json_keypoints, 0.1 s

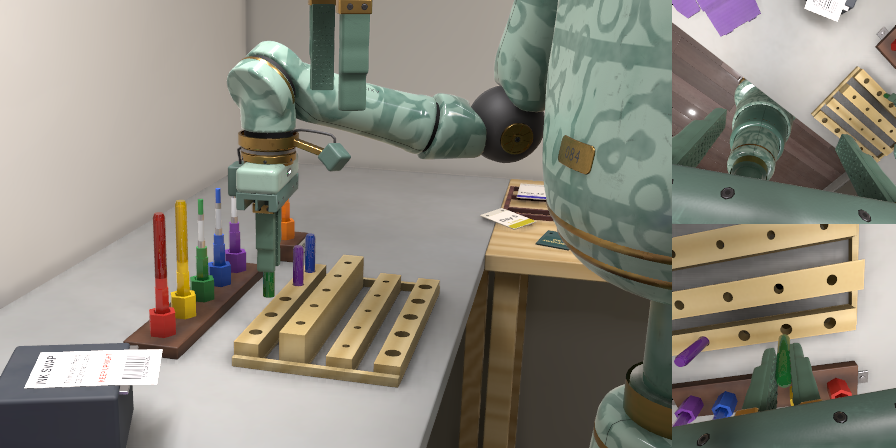R 364 -323 897, 0 -1 -100, 38 93 -1, 13. L 346 -42 1139, 0 0 -100, 0 -100 0, 110. Base. Camera 506 709 1238, -20 -94 -28, -98 21 2
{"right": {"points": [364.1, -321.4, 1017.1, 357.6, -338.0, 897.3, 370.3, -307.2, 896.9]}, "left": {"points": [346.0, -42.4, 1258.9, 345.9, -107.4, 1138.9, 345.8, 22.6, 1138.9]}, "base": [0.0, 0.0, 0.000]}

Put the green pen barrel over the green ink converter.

{"right": {"points": [375.8, -339.4, 1052.2, 377.0, -353.7, 932.3, 374.2, -325.1, 932.2]}, "left": {"points": [346.0, -42.2, 1258.9, 346.0, -107.2, 1138.8, 345.9, 22.8, 1138.9]}, "base": [-0.1, 0.0, 0.000]}
